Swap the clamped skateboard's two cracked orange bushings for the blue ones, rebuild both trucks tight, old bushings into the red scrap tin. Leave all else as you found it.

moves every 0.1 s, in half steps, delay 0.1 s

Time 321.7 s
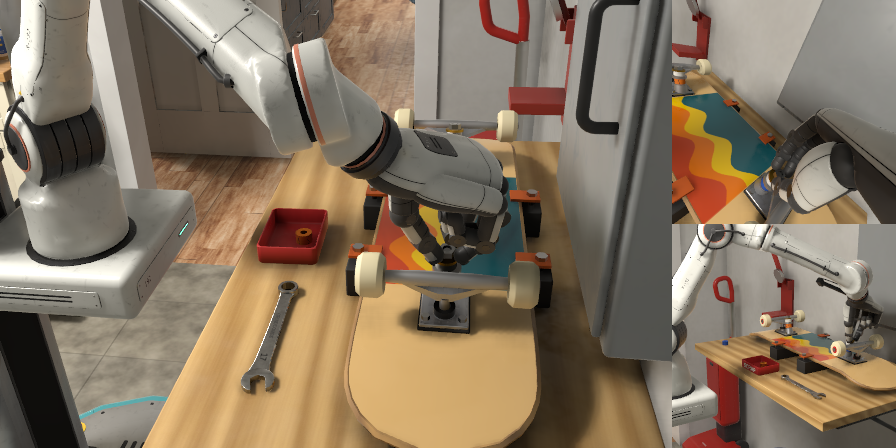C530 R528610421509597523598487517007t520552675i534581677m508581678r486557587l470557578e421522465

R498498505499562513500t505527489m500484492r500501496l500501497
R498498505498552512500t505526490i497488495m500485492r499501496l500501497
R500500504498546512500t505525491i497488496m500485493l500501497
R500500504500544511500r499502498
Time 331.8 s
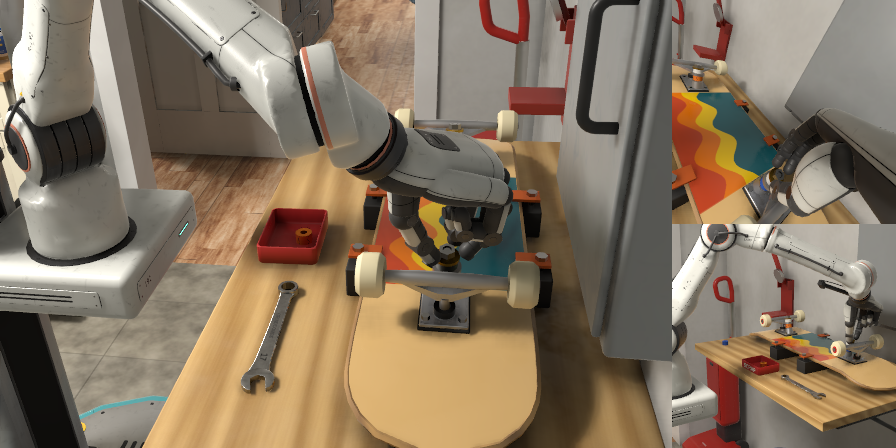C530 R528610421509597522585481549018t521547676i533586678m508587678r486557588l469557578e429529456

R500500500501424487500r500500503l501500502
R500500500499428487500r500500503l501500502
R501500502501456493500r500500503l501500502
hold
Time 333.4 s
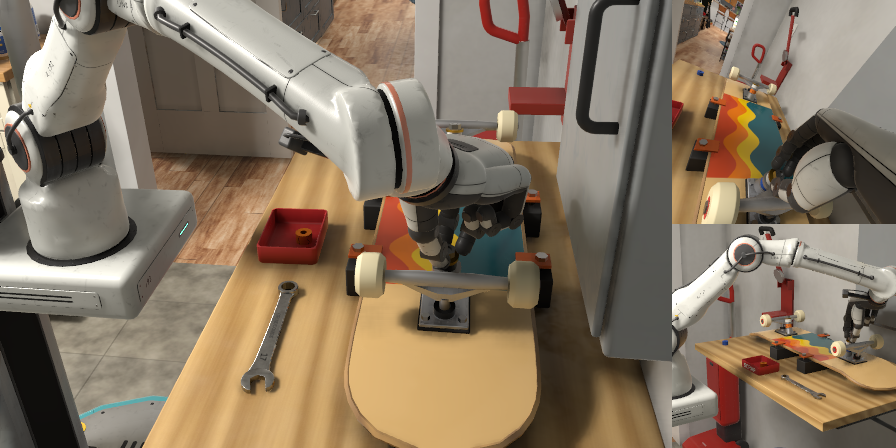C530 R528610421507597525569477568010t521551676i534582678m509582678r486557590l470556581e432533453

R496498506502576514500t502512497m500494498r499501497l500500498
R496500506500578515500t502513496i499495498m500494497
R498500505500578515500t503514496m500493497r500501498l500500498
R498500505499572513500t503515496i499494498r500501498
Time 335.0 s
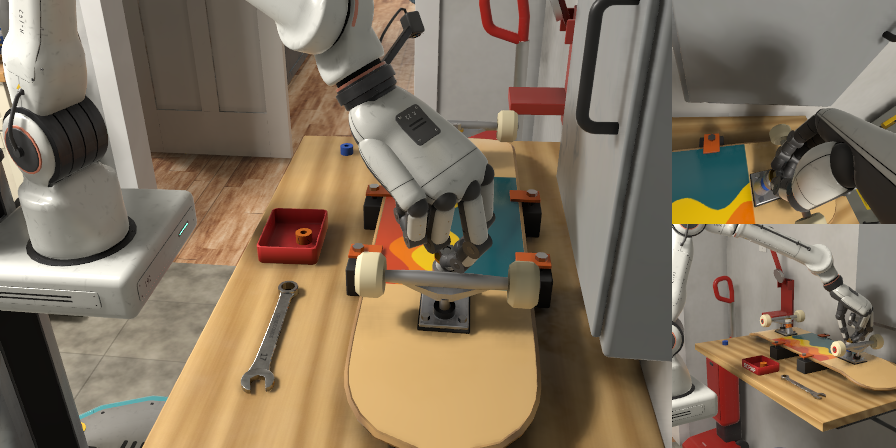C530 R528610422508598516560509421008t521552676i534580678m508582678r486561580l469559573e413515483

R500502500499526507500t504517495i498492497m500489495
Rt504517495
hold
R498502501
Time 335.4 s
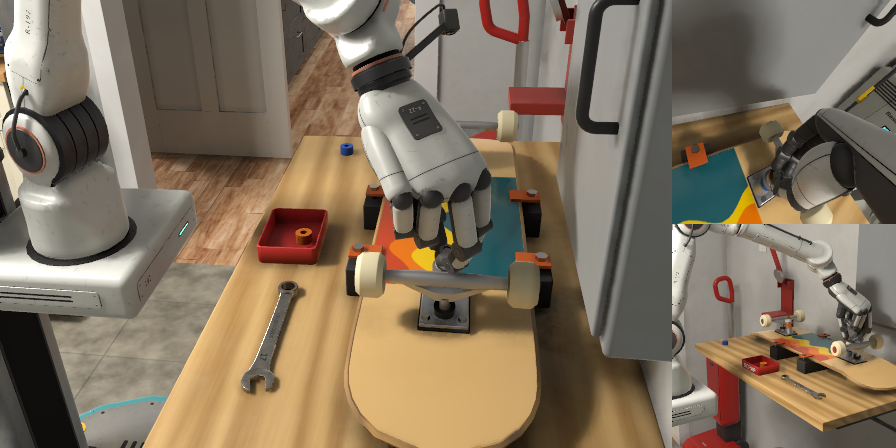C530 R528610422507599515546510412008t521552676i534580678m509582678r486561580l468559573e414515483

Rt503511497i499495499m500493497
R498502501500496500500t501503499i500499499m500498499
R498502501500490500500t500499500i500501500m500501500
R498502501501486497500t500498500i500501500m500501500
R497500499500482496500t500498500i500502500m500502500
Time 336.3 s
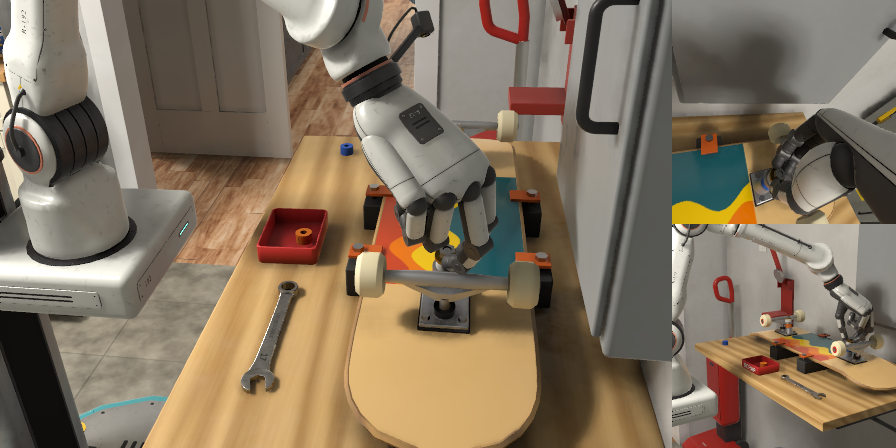C530 R528610422507598516567508426016t520547676i534584678m509586678r486561580l468559573e412515483

R497498499500458489500r500500501l500500501
R497498497500458489500r500500504l500500504
R497498499500458489500t501500500r500496508l501497507
R499498498500456489500m500499500r500498505l501498504
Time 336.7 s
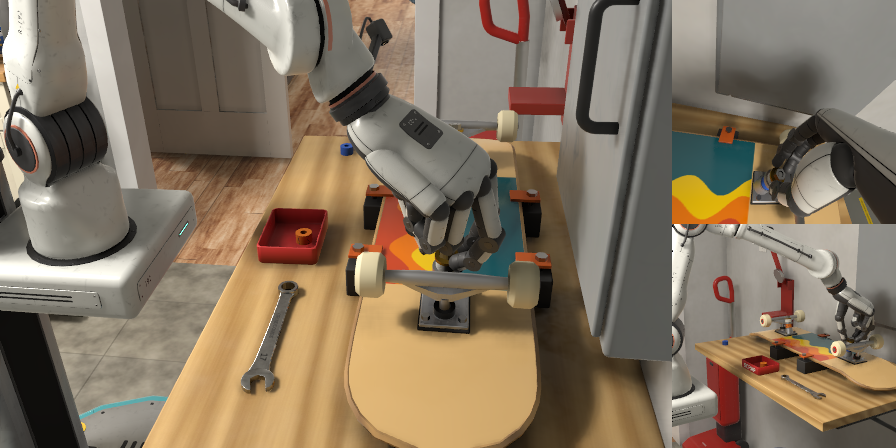C530 R528610422508598517589501454020t521546676i534586678m509588678r486561583l468559575e412515479

R499498498500454489500r500496506l501498506
R499496498499450487500r500498505l501499506
R499496498501446487500l501498504
R499498498500438485500r500500503l501500502
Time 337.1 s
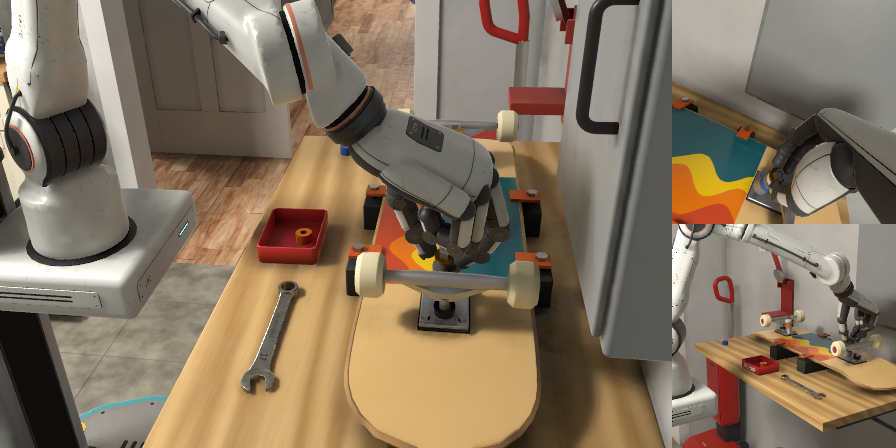C530 R528610421509598518598495483019t521546676i534586678m509587678r486556590l469556582e415517475

R499500498499430483500r500501502
R499500498499424483500r500501502
R499498498500420485500
R499500498500418485500
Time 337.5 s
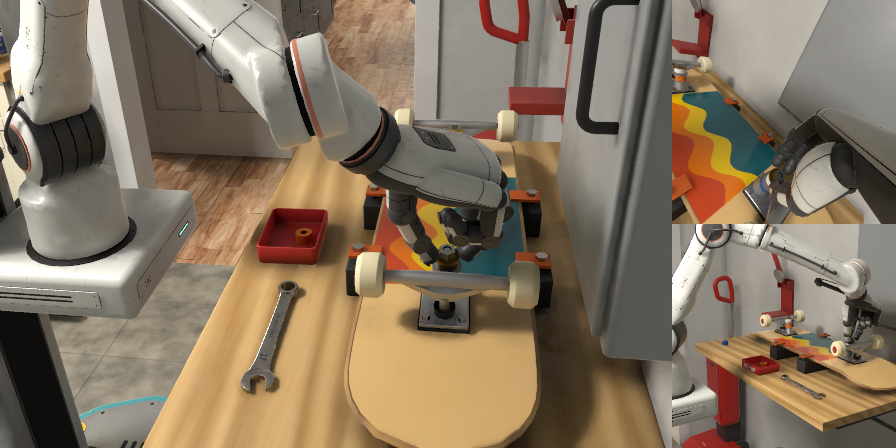C530 R528610421509597521590483539019t521546676i534586678m509587678r486557593l470556584e427526459

R500500500500420485500
R500500500501424487500
R501498502502432488500
R499500503501458493500
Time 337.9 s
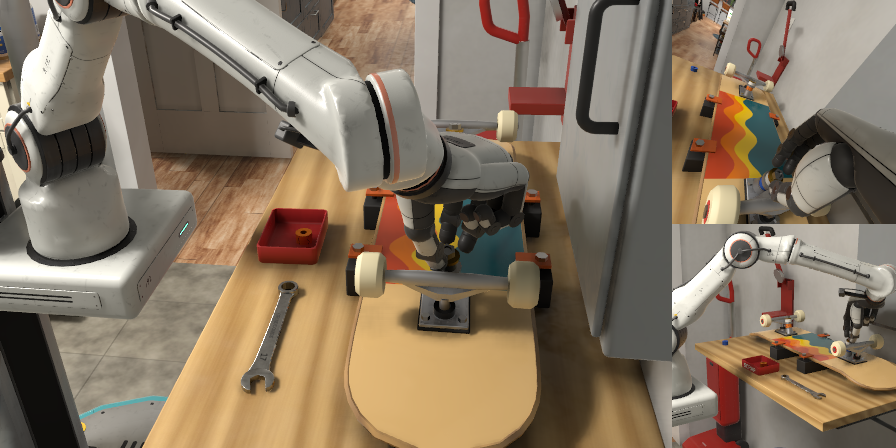C530 R528610421508597523558476578019t521546676i534586678m509587678r486557594l470556584e437538449

R499500503502484499500
R496498502
hold
Rt500502500i500498500m500497499
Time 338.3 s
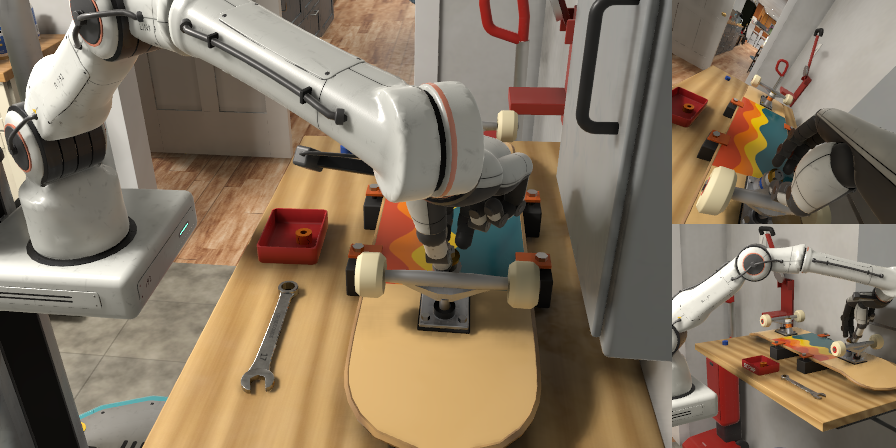C530 R528610421506597525541474588019t522546676i534586678m509587678r486557594l470556584e442545446

R498498501501502502500t500504500i500496500m500494499
R498498501501504502500i500495500m500495500
R498498501500506500500t500504500i500495500m500496500
R497498503500510500500t500504500m500501500
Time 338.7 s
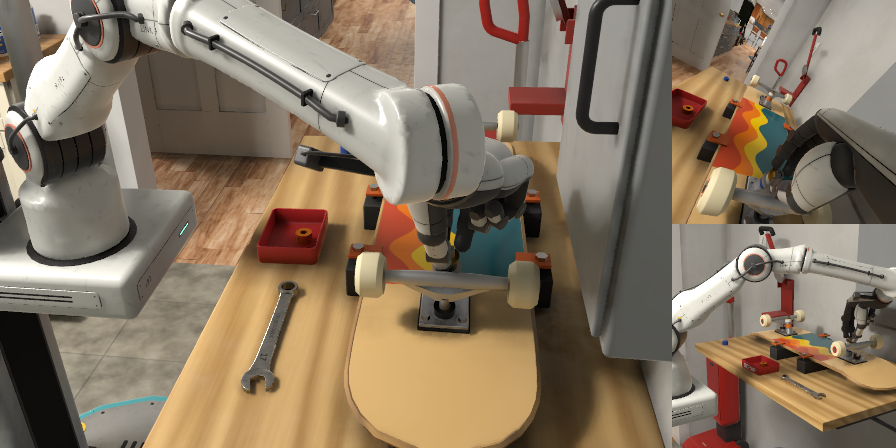C530 R528610421506596526543474587012t522549677i534582678m509583678r486557594l470556584e442545446

R497500503501516502500t501511497i498495498m500494497r500500498l500500499
R497500503501526506500t502522492i497491496m499489495r500500496l501500496
R497500503500548511500t503523491i498491496m499487494r500500496
R497500503501568513500t503524491i498489496m499486494r500500496l501501496
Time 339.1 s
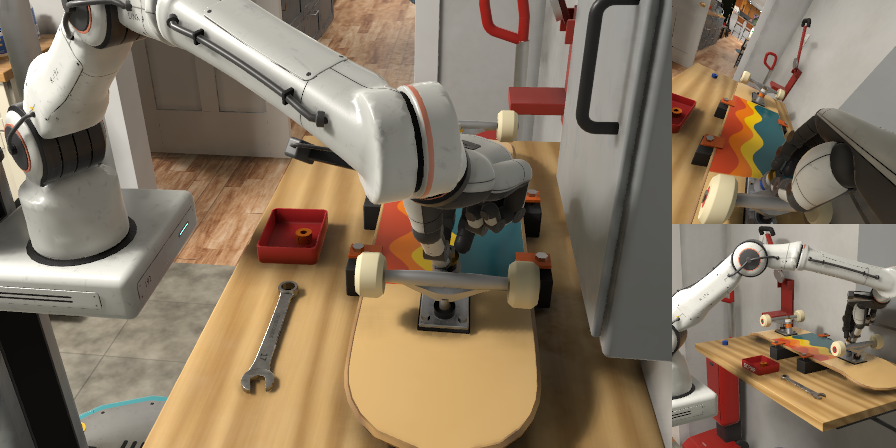C530 R528610421506597525557476578008t521552676i533580677m508582678r486557591l470556582e436537450

R498500505502576514500r500500496l501501496
R498500505502576514500t503524491i498489496m500485493r500501496
R498500505500578515500r500501496l500501497
R498500505500578515500t505523492i498491497r500501496l500501497
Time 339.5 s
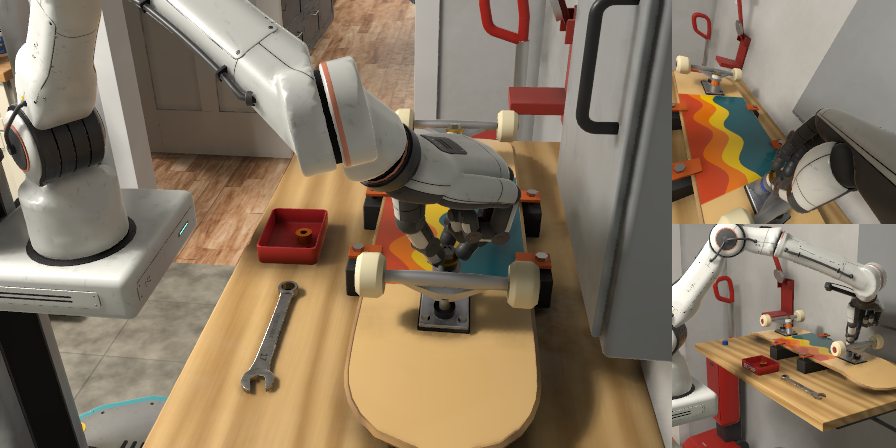C530 R528610421508597524592483535008t520552676i534579677m509583678r486557586l470557577e423523463

R498500505499570513500
R498502505499566513500t506522492i498492497m498485493r499501497l500501497
R500502504499560513500t505521493m498486493
R500502504499552513500t505520494i498493498m499486494r499502498l500501498
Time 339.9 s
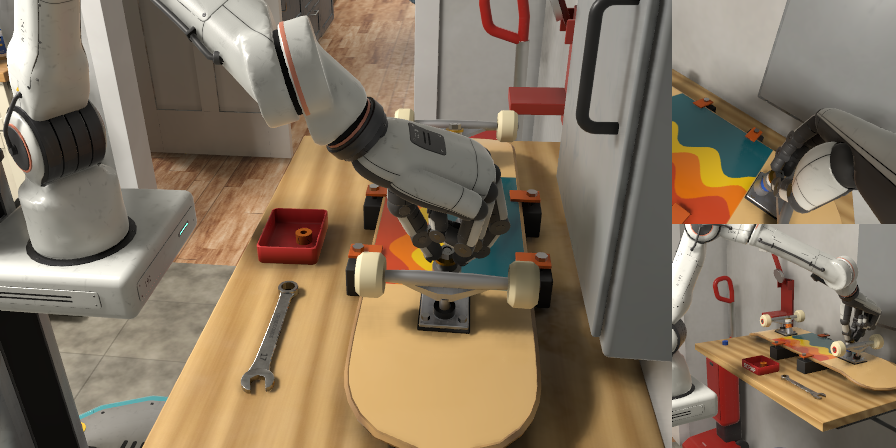C530 R528610421510597521598493484007t520552676i534579677m509583679r486558581l469559574e415517475

R500502504498546512500t505519494m500487494
R499504503500544511500r500502499
R499504503500542511500t505518494i498493497r500502499
R499504503500540511500t505516495i498494497m499487494
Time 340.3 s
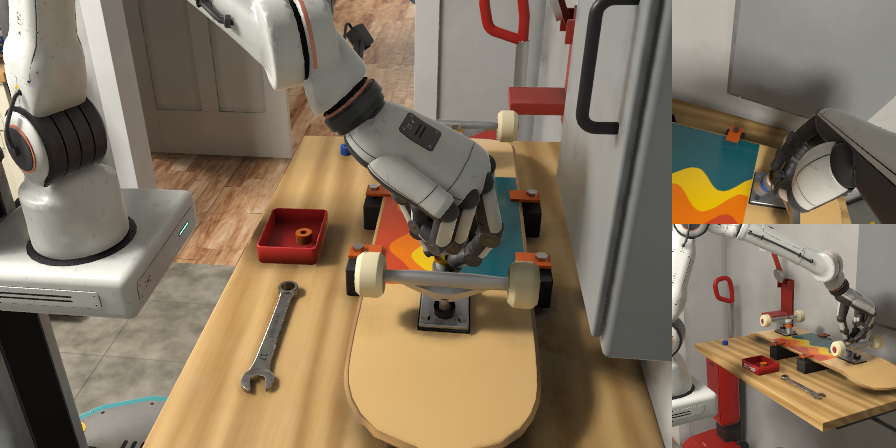C530 R528610421509598519589500455008t520552676i534579678m509583679r486560580l469559573e412515479

R500504504500538511500t505515495m499488494
R500504504500542511500i498494498
R500504504500544511500t505517495i498493498m499487494
R499504503501544513500t505519494i498492498
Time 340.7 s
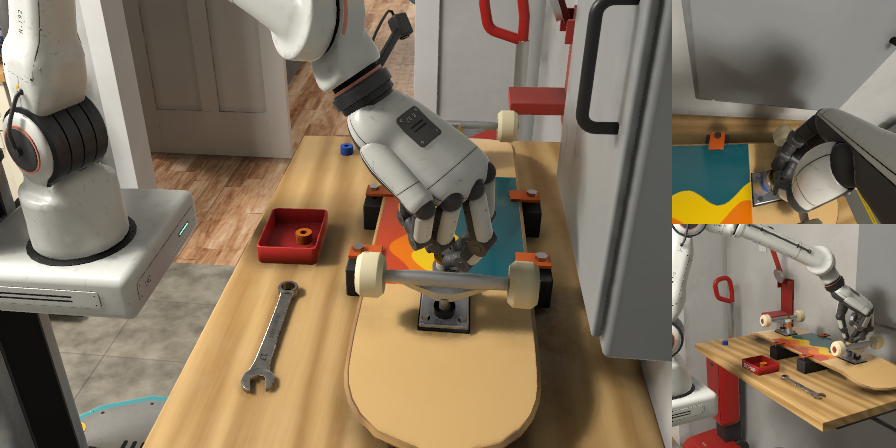C530 R528610422509598517568507427008t521552676i534580677m509583679r486561580l469559572e412515483

R499504503501544513500i498492497m499486494
R499504503500530509500t504518494m500487494
Rt504517494
R498504501
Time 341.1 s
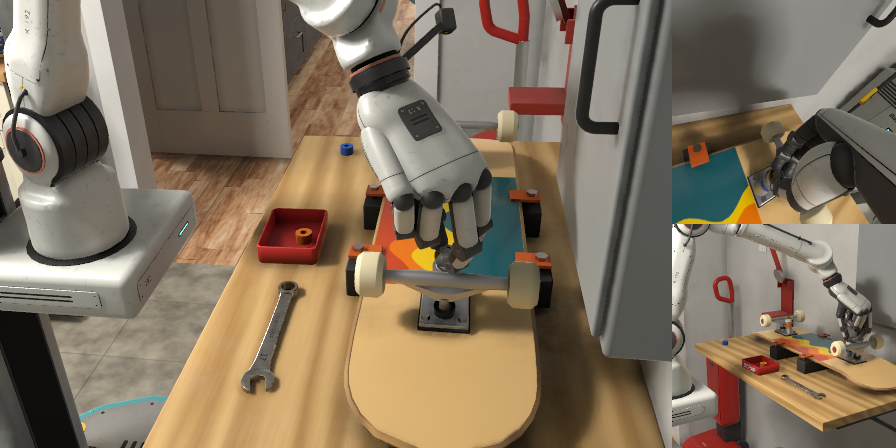C530 R528610422507599515546510412008t522552676i533580678m509583679r486561580l469559572e414515483

hold
Rt503514496i499494498m499490495
R498502501500496500500t501505498i500498499m500496498
R498502501500492500500t500499500i500501500m500501500
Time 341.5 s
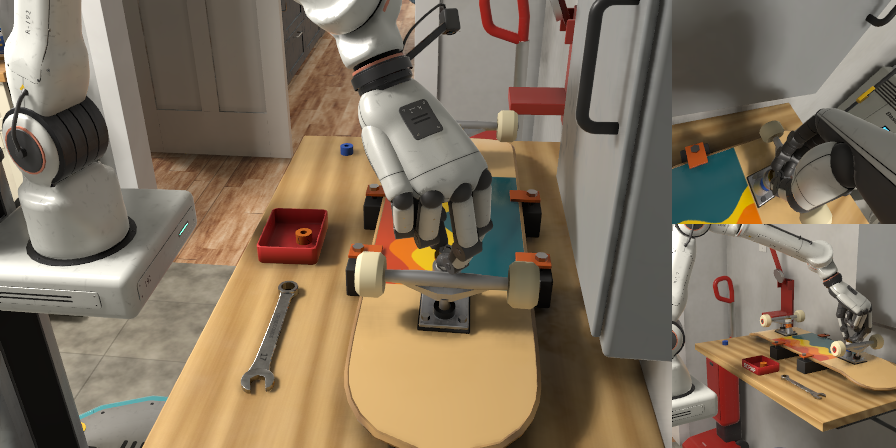C530 R528610422507599515546510412008t522552676i533580678m509583679r486561580l469559572e415515483

R498502501499488498500t500499500
R498500501500482496500t500498500i499502500m500502500
R497500499499472494500t500498500i500502500m500503500
R496502500499462492500t500497500i500503500m500504500
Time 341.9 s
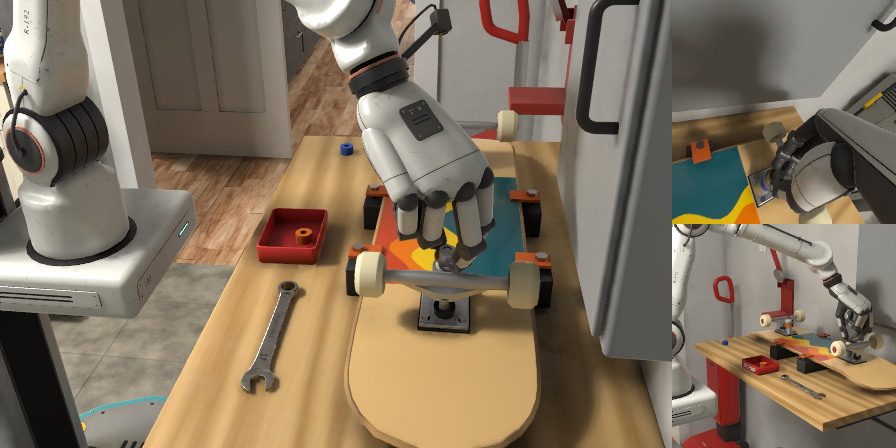C530 R528610422507599516554509416012t522550676i533582678m509584679r486561580l469559572e413515483

R496500500499458492500t500497500i500503500
R497500499500458489500t500497500
R499500498500458489500t500499500
R497498499500458489500i500501500r500497504l501498504
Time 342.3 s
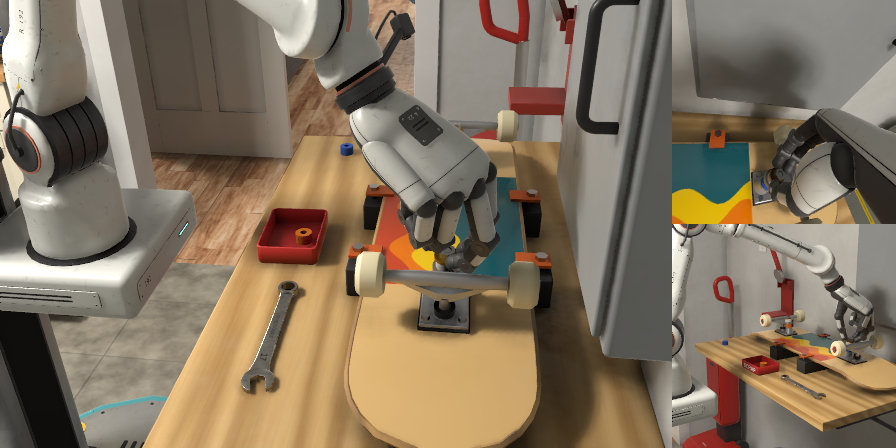C530 R528610422508598517579504439019t522546676i533585678m509588679r486561580l469559572e411515481

R497496499500458489500l501498505
R497498499500458489500r501498509l500499503
R499498498500454489500i500501500m500500499l501497504
R499498498499452487500r500499506l501497505
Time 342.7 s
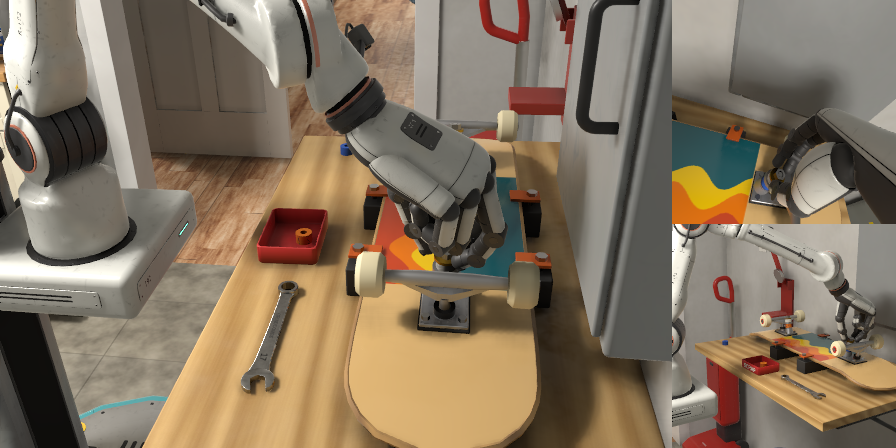C530 R528610422508598518593499463020t522546676i533586678m509588679r486558585l469557577e412515478

R499496498498444486500t500500501r499500503
R499498498500436485500r499500503
R499498498500430485500r500500503l500500502
R499498498500426485500r500500502
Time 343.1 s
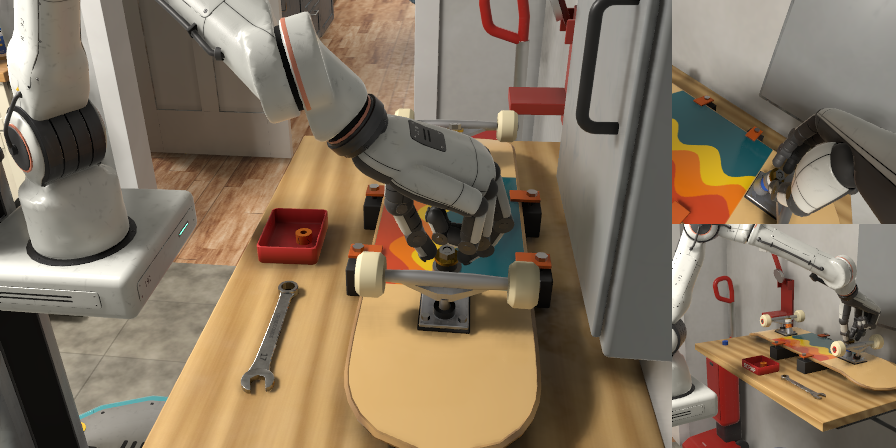C530 R528610421509598519599490503020t522546677i533587678m509588678r486557592l470554581e418519470

R499498498500424485500l500501502
R499500498500424485500
R500500500500422485500
R500500500500422485500
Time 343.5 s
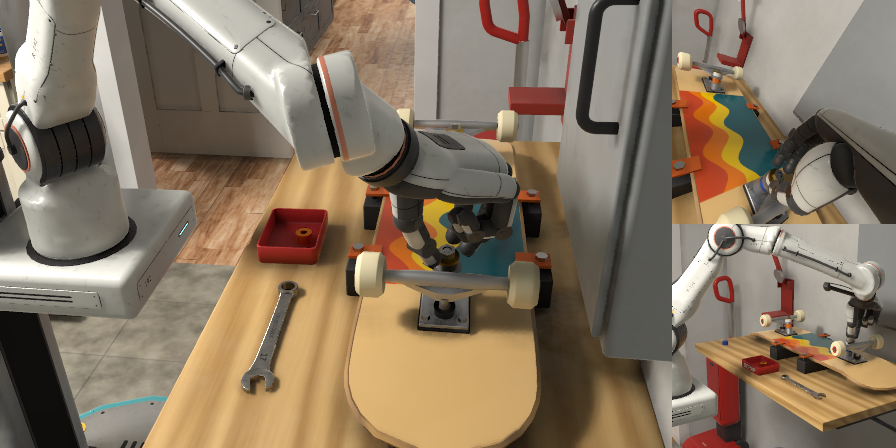C530 R528610421509597522576479561020t522546677i533587678m509588678r486557594l469555584e432532453

R500500500502436488500l501500501
R501500502502464495500
Rt499499500
hold
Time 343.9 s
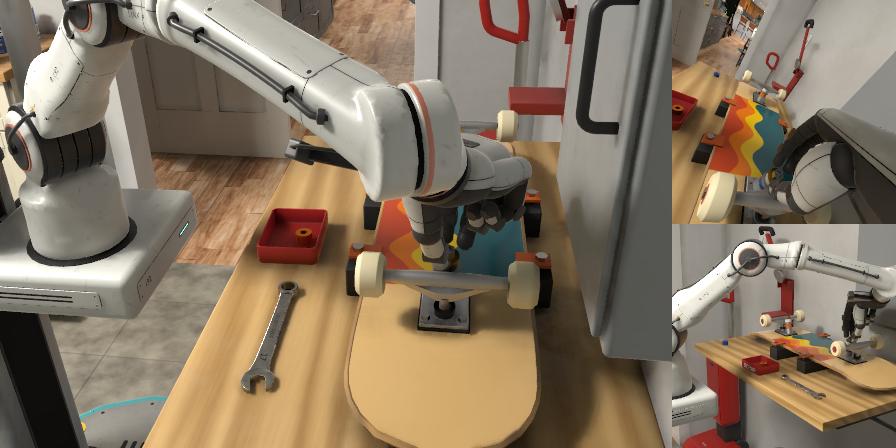C530 R528610421507597525548475584019t522547677i533587678m509588678r486557594l470555585e440542447

hold
Rt500505500i500497500m500496500
R498498501501504502500i500496500
R496498502501506502500t500505500i500496500m500495500
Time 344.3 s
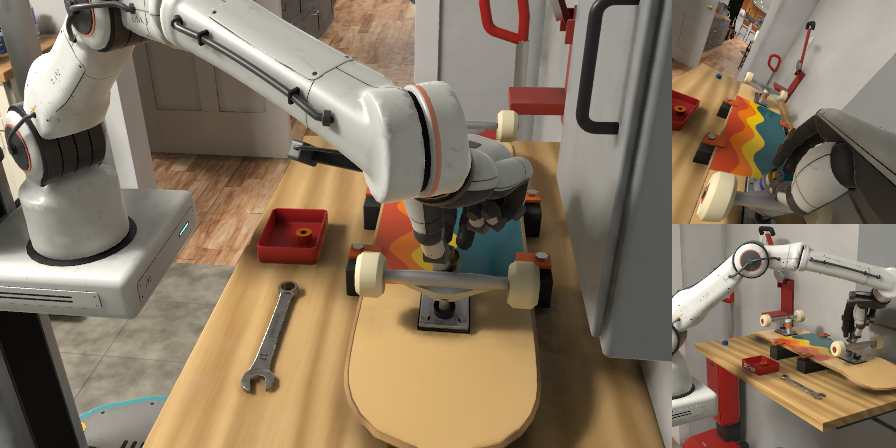C530 R528610421507597525548475584016t521548677i533586678m509586678r486557594l470555585e440542447

R496498502501510502500t500499499i500496500m500495500
R499498503501516502500t501506498i500499499m500498499
R497500503500528504500t502519494i499494498m499494497r500500497l500501497
R497500503500550511500t503530490i498489496m499490494r500500496l501500496
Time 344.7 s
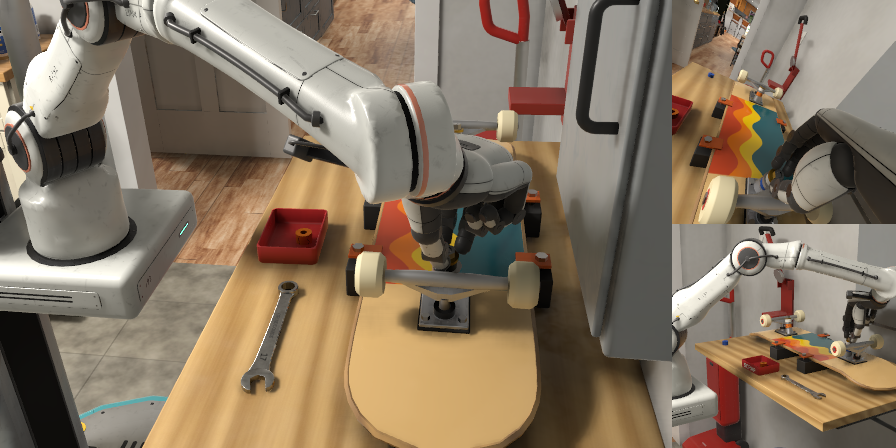C530 R528610421507596526555475580012t521549676i534582678m509582678r486557594l470555585e438540448

R498498505502570514500t504532488i497487495m499487493r500500496l501501496
R498498505503582516500i497486495m500486493r500500496l501501496
R499498507501586517500t505529488i497487495m500487493r500500496l501501496
R499498507500580515500t505527490i498489496m499487494r500501496
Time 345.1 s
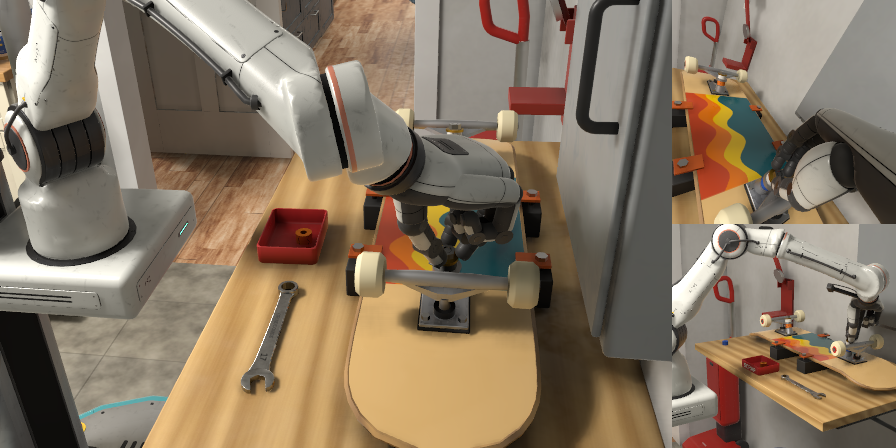C530 R528610421508597524591483539008t520553676i533581677m509583677r486557588l470556579e424524462

R498500505499576513500t506526490m499488494r500501496l500501497
R500500504499568513500i498490496r499501496l500501497
R500500504499558513500t506524491r499501496l500501497
R500500504498550512500i498491496r499501497l500501497
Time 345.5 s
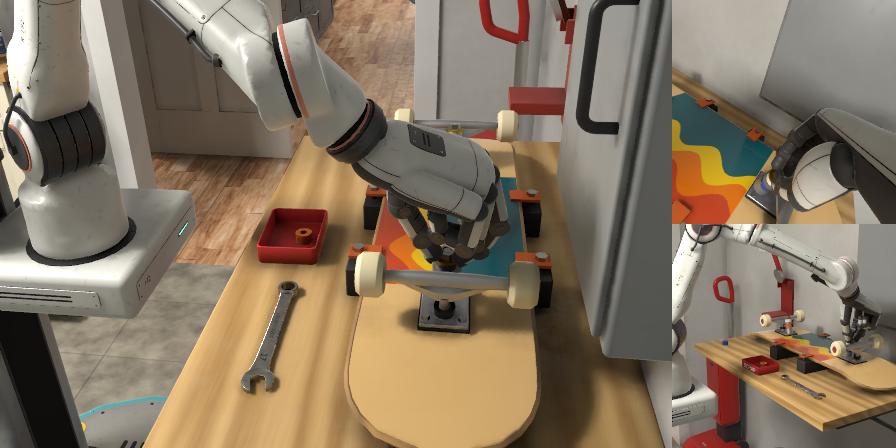C530 R527610421510597521599492492008t519553676i534581677m508583677r486558584l470558575e417518472

R500502504498548512500t506523492r500502497l500501498
R500502504500544511500
R502502504500542511500t506524491i497490496r500502499l500501499
R502502504500542511500
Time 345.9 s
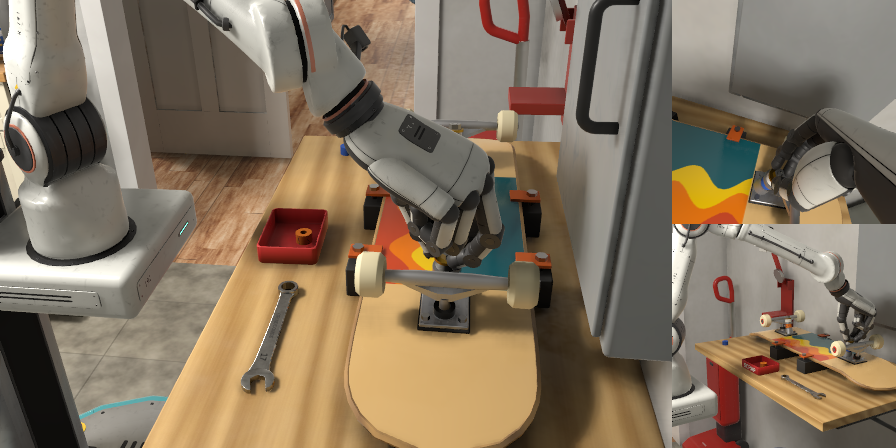C530 R527610421509598519588501453008t520553676i534581677m508583677r486560580l469559572e412515480

R502502504500540509500
R502502504500540511500t506526490i498489496m500487493
R501502502500542511500i498488496
R501502502500544511500m499486493
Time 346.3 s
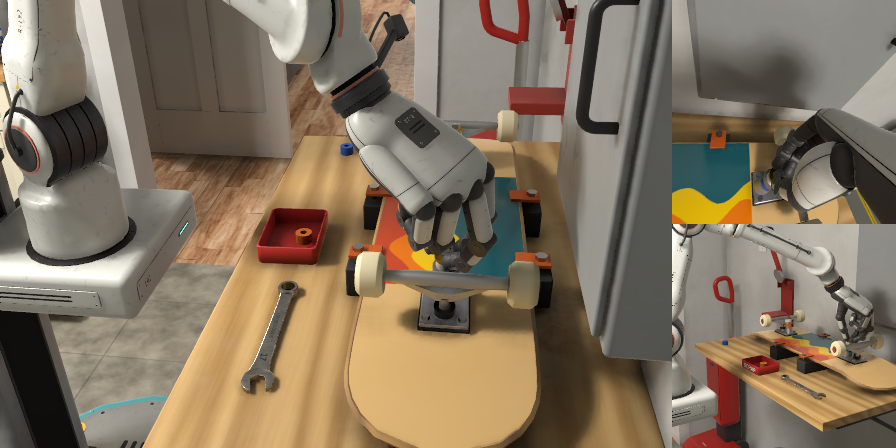C530 R528610422509598517573506431008t520553676i534582677m509583678r486561580l469560572e411515482

R501502502500544511500
R501502502500530509500
R500502500500514504500
hold
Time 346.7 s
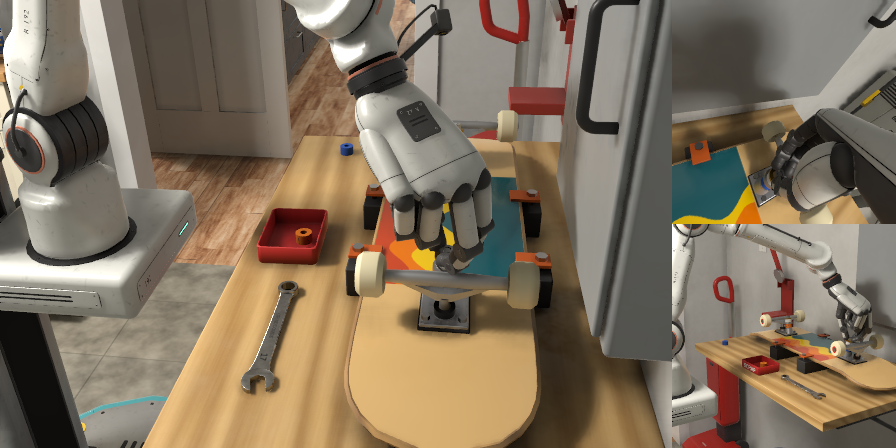C530 R528610422507599515549510413007t520553676i534581677m508583677r486561580l469560572e414515483

hold
R499502498501496502500t504517495i498493498m500491496
R499500498500492500500t501504499i499498499m500498499
R499500498499486498500t500499500i500501500m500501500
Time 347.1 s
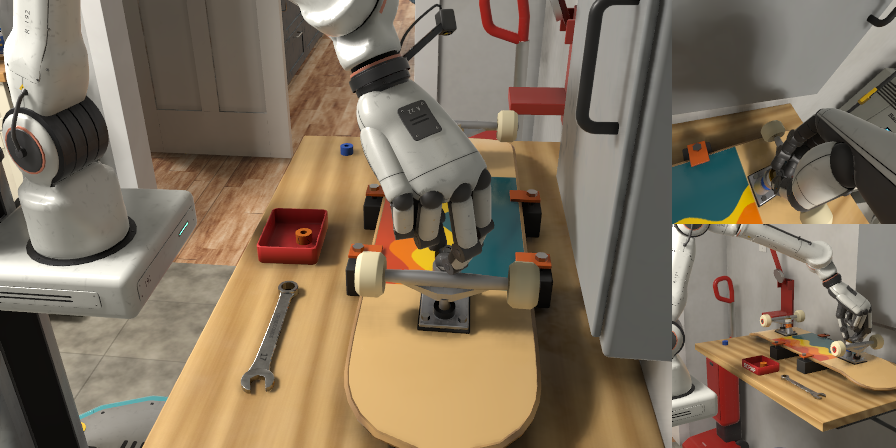C530 R528610422507599515548510413008t520553676i534581677m508583677r486561580l469560572e414515483

R499500498498482496500t500499500i500501500m500502500
R497500499499472494500t500499500i500502500m500503500
R497500499499462492500t500499500i500502500m500503500
R497500499499458492500t500498499i500502500m500501500
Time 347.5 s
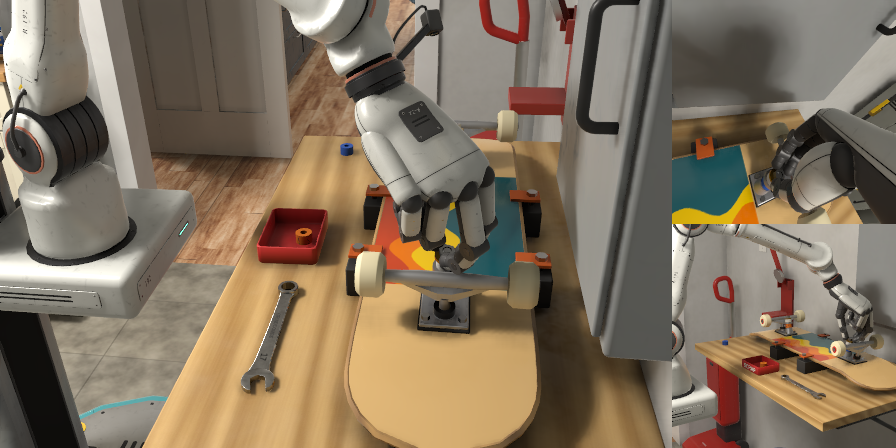C530 R528610422507598516564508423013t520550676i534584677m508585677r486561580l469560572e412515483

R497500499500460489500i500501500
R497500499500460489500i500499500
R497498497500458489500
R499498498500458489500
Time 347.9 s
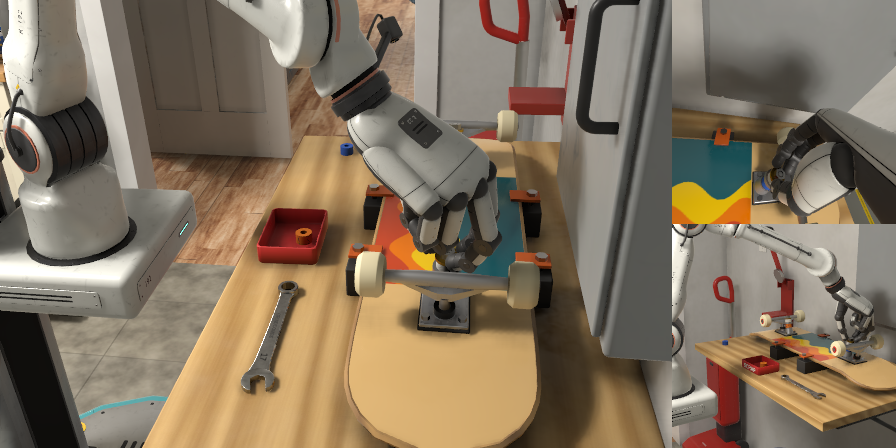C530 R528610422508598517584503446015t520549675i534584677m508586677r486561580l469560572e412515480

R499498498500458489500t500501500
R497498499500454489500
R499498498499448487500
R499496498499446487500r501500500l499500500
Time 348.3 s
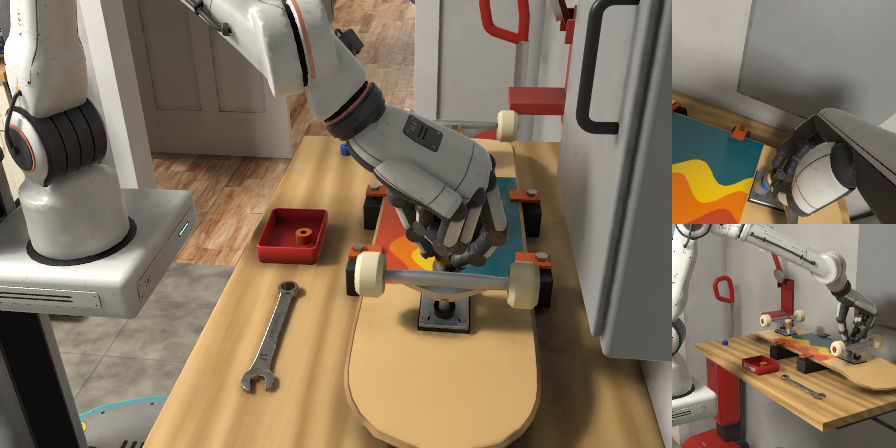C530 R527610422508598518596497472015t520549675i534584677m508586677r486561580l469560572e414516477

R499498498500438485500
R499498498500430485500
R499500498499422483500r499500500l501500500
R501498497501418482500
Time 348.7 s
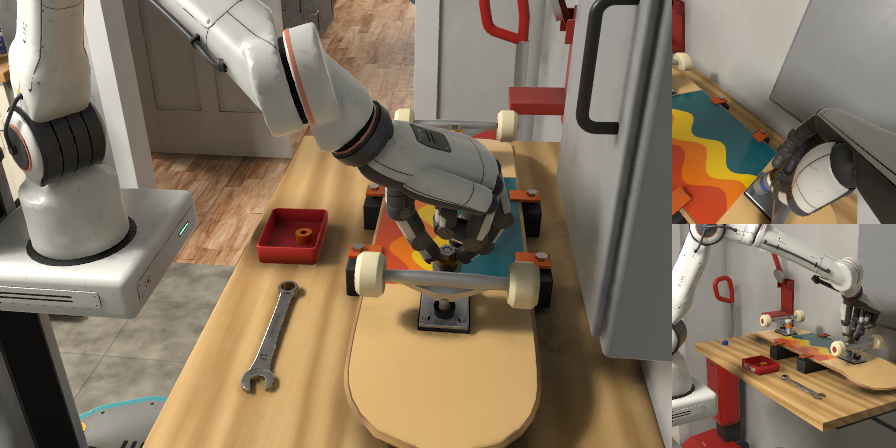C530 R528610421509598520596486525014t520549675i534584677m508586677r487561580l468560572e423523463

R501500497501418482500t500501500
R500500500500418485500
R500500500500422485500
R500500500501428487500
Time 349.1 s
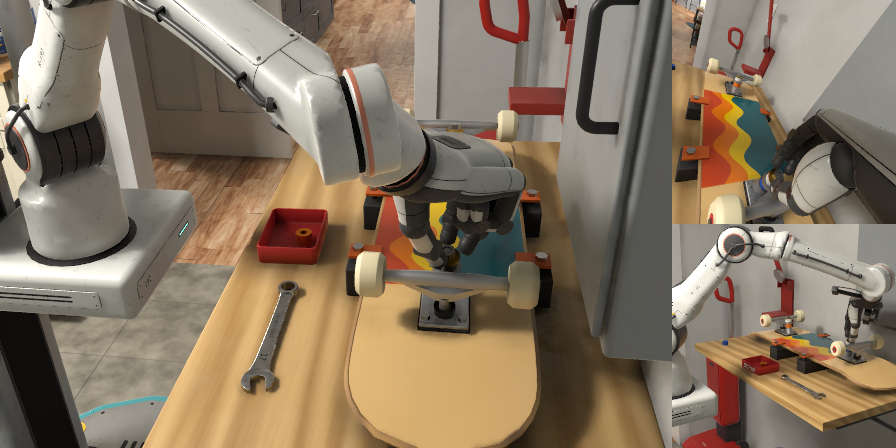C530 R528610421508597523561477575014t520549676i534584677m508586677r486561580l468560572e437538449

R501500502500442491500
R502500504501466497500
hold
hold
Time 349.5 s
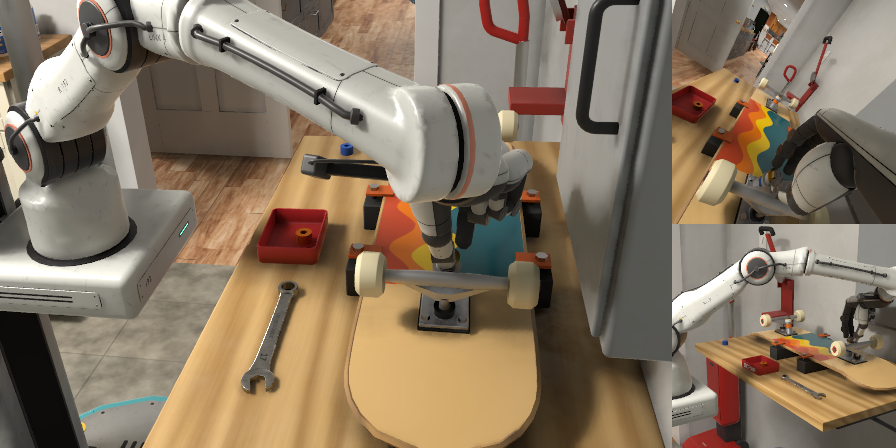C530 R528610421507597525531474591014t520549676i534584677m508586677r486561580l468560572e445548444

hold
hold
R497498503500502500500t501497501i500501501m501501501r500498507l501497506
R496498502500504500500i500498501m501497501r500496514l502496513
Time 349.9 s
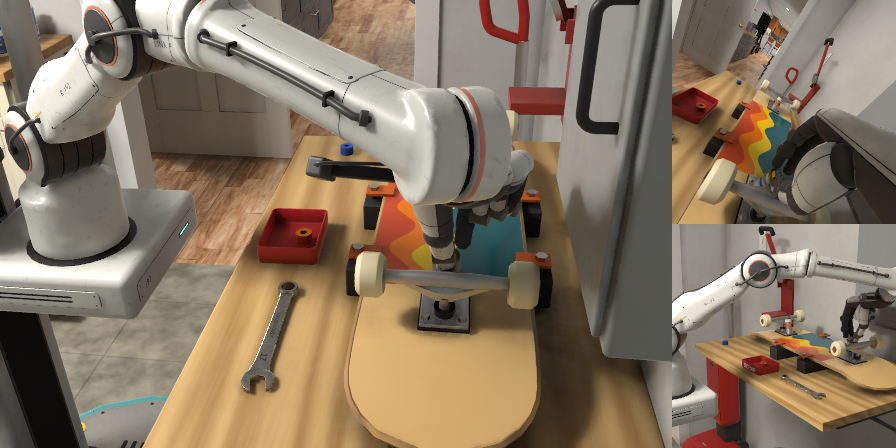C530 R528610421505596526531474591014t520549676i534584677m508586677r486561580l468560572e445550444

R496498502501506502500i500497501
R498498501501510502500i500496500m500495500
R498500501501516502500t501505499i499498499m500498499l500500501
R496500502500526504500t501508499i499497499m500498499r500501498l500500498
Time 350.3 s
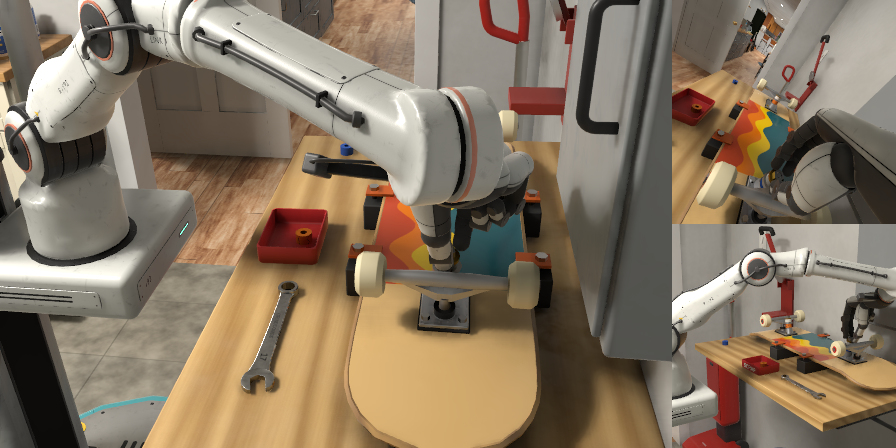C530 R528610421506596526537474589013t521547676i534581678m509582678r486557594l470556585e443546445

R496500502500546511500t501508498m500498498r500501497l500501497
R496498502501566513500t500507498i499496498m500496498r500500496l501501496
R495500504502576514500t501508498i499495498m500495498r500501496
R495498504500580515500t501509498i499494498m500494498l500500498
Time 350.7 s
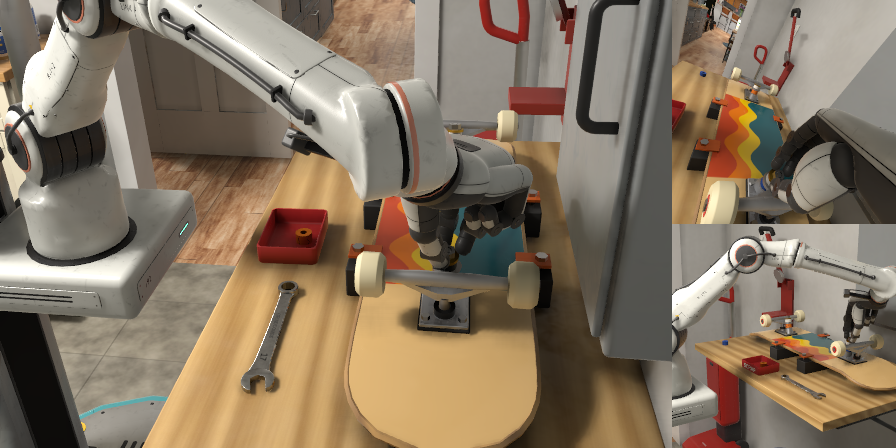C530 R528610421507597525570477568010t521550676i534581678m509583678r486557590l470556581e432533453

R497500503500582515500t502510498l500500498
R495500504500582515500
R495500504500578515500t503512497m499493497r500500498
R498500505499570513500t503512496i498494498m499492496l500501499
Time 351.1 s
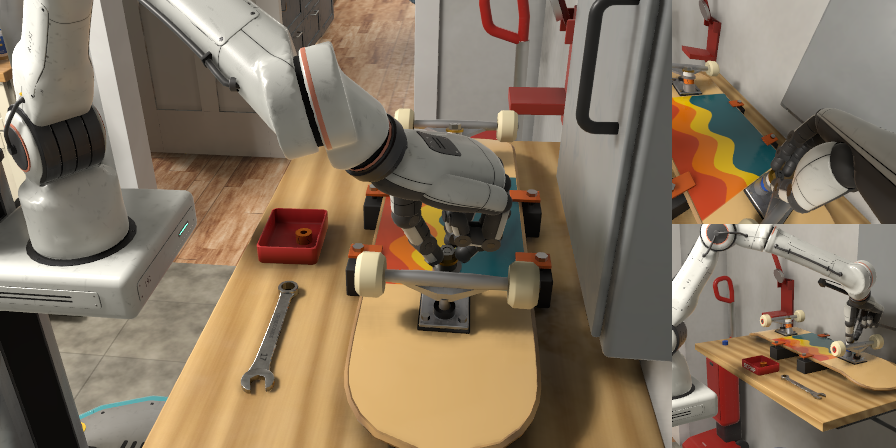C530 R528610421508597523597487522009t520551676i534580678m509583678r486558588l470556579e422522464

R498500505498564512500t503513496i498493498m499491496r499501498l500501498
R498502505498554512500t503514496r499501498
R498502505498548512500t504515495i498492497r500501497l501501498
R497502503498546512500t504516495m500490495r500501497l501501498
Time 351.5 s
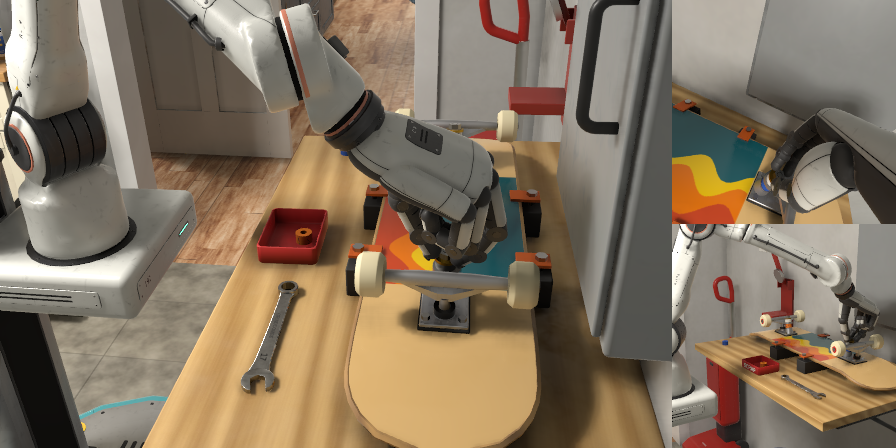C530 R528610421509598520595497470009t520551676i534580678m508582678r486559585l469558577e413516477

R499502503500542509500i498491497r500501497l501501498
R499502503500540509500t503518495i498490497m500488495l500500498
R499502503500540511500t504519494r500501498l500500498
R499502503500540511500m499487494r500501498
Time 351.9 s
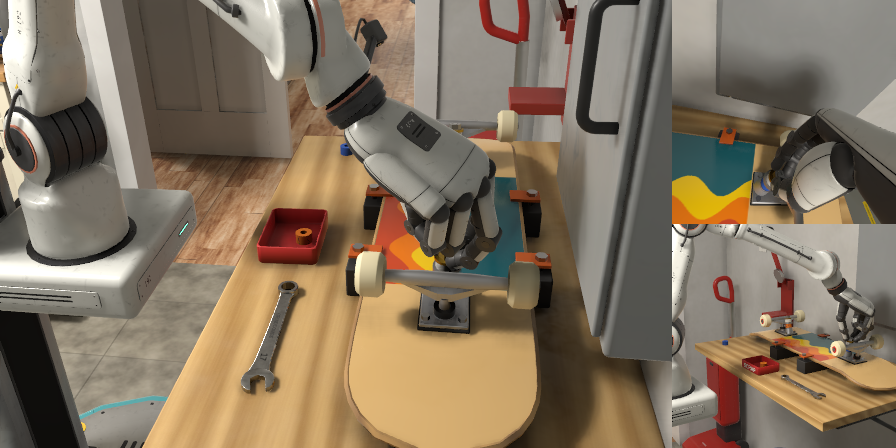C530 R528610421509598518581503442008t520552676i534580678m509583678r486560582l469559574e411515481

R500504504498542512500t504517495m499489495l500501499
R500504504499546513500t503515495i498492497r499501498l500501499
R499504503501546513500t503514495m499491495
R498504501500540511500t504513496i498493497m499490495
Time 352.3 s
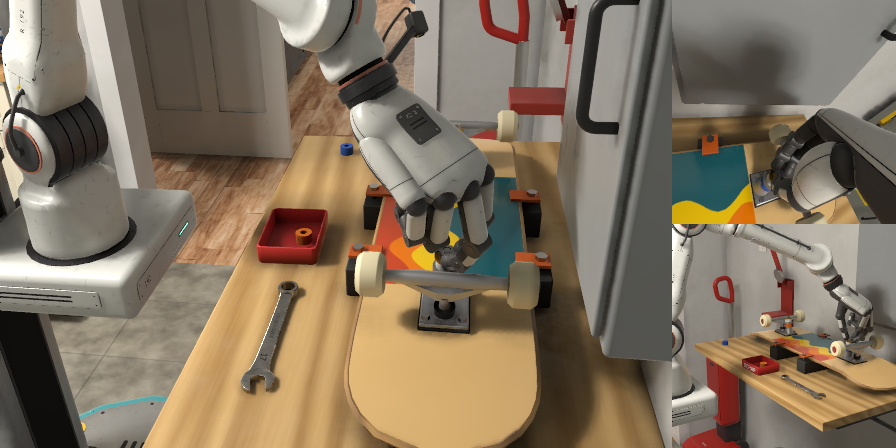C530 R528610422508598516558509419008t520552676i534580678m509583678r486561580l469560573e413515483

R498502501499522507500
R498502501500508504500t504515495i498492497m500490495
Rt504517495i498491497m500489495
Rt504518494
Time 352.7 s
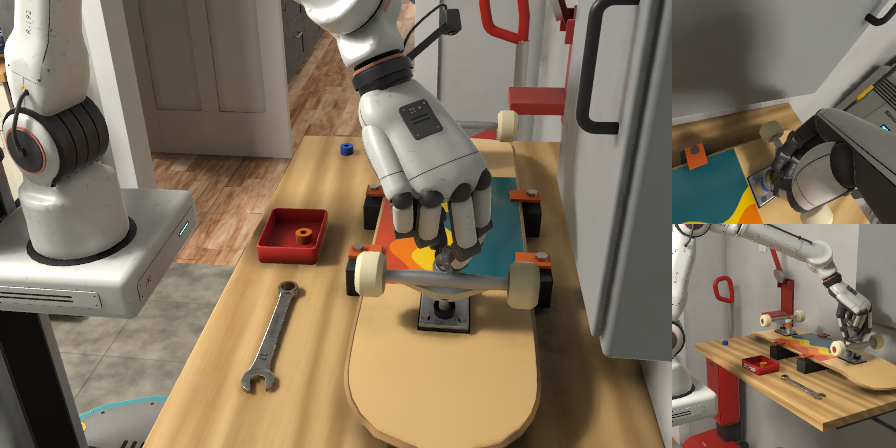C530 R528610422507599515545510411008t520551676i534580678m508582678r485561579l468560572e415515483

Rm500488495
R498502501500498500500t502512497i499494498m500492497
R498502501500494500500t500503499i500499499m500498499
R498502501500490500500t500499500i500501500m500501500
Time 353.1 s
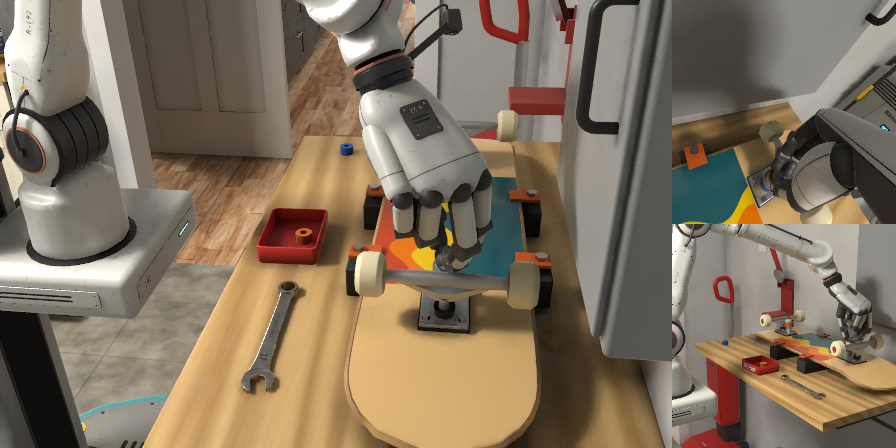C530 R528610422507599515545510411008t521551676i534580678m509582678r485561579l468560572e415515483

R498502501499486498500t500499500i500501500m500502500
R496500502500480496500t500498500i499502500m500503500
R496500500499470494500t500497500i500503500m500503500
R497502499499460492500t500496500i500503500m500503500
